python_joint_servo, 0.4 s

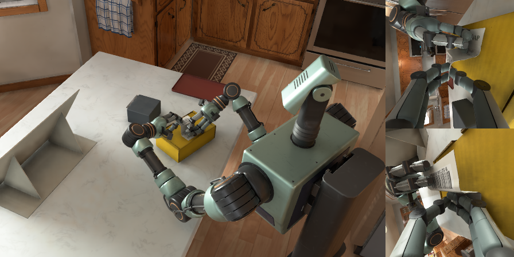R joints 24 -3 101 53 -102 124, 539 -29 1015, 14 82 -56, -10 -55 -83, 0, tips 0 -6 145, 12 2 146, -12 2 146. L joints 33 -4 79 69 -92 -68, 594 -12 1039, 7 -95 -29, -2 29 -96, 0, tips 0 7 145, 12 -6 146, -12 -6 147. Torso joints 721. Base. Camera -290 760 2073, 53 -52 -67, -67 -74 4
right.servo_j([0.416, -0.059, 1.769, 0.931, -1.782, 2.169])
right.gripper.move(0.000)
right.move_thumb(0.000, -0.006, 0.145)
right.move_index(0.012, 0.002, 0.146)
right.move_middle(-0.012, 0.002, 0.146)
left.servo_j([0.581, -0.065, 1.373, 1.203, -1.604, -1.182])
left.gripper.move(0.000)
left.move_thumb(0.000, 0.007, 0.145)
left.move_index(0.012, -0.006, 0.146)
left.move_middle(-0.012, -0.006, 0.147)
torso.move(0.721)
base.move(0.000, 0.000, 0.000)

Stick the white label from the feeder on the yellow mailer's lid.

right.servo_j([0.412, -0.058, 1.761, 0.929, -1.777, 2.160])
right.move_thumb(0.000, -0.005, 0.144)
right.move_index(0.012, 0.002, 0.145)
right.move_middle(-0.012, 0.002, 0.145)
left.servo_j([0.583, -0.065, 1.369, 1.203, -1.603, -1.184])
left.move_thumb(0.000, -0.002, 0.141)
left.move_index(0.012, 0.001, 0.143)
left.move_middle(-0.012, 0.004, 0.142)
